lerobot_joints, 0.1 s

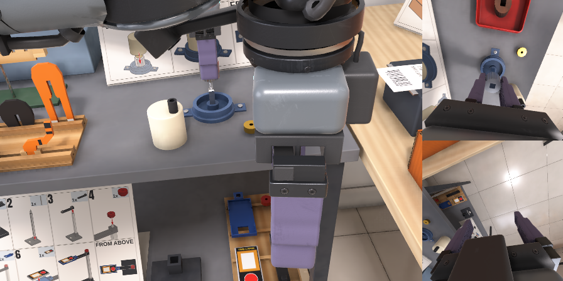R joints 17 -4 -14 82 2 -99 12, 519 -129 179, 0 0 -100, 0 -100 0, 94. L joints -1 -1 -5 90 52 -89 141, 400 268 91, 0 0 -100, 12 -99 0, 33. Torso joints 633. Base. Camera 503 -359 409, -14 79 -60, 99 12 -8
{"right_j1.pos": 17.0, "right_j2.pos": -3.9, "right_j3.pos": -13.9, "right_j4.pos": 81.6, "right_j5.pos": 2.3, "right_j6.pos": -99.0, "right_j7.pos": 12.2, "right_grip.pos": 100, "left_j1.pos": -1.2, "left_j2.pos": -0.8, "left_j3.pos": -5.3, "left_j4.pos": 90.3, "left_j5.pos": 51.5, "left_j6.pos": -88.9, "left_j7.pos": 140.8, "left_grip.pos": 35, "t1.pos": 633.3, "forward.pos": 0.0, "left.pos": 0.0, "turn_left.pos": 0.0}

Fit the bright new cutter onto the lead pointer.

{"right_j1.pos": 17.0, "right_j2.pos": -3.9, "right_j3.pos": -13.9, "right_j4.pos": 81.6, "right_j5.pos": 2.3, "right_j6.pos": -99.0, "right_j7.pos": 12.2, "right_grip.pos": 100, "left_j1.pos": -0.6, "left_j2.pos": -1.9, "left_j3.pos": -4.3, "left_j4.pos": 88.9, "left_j5.pos": 52.6, "left_j6.pos": -87.6, "left_j7.pos": 142.2, "left_grip.pos": 1, "t1.pos": 633.4, "forward.pos": 0.0, "left.pos": 0.0, "turn_left.pos": 0.0}
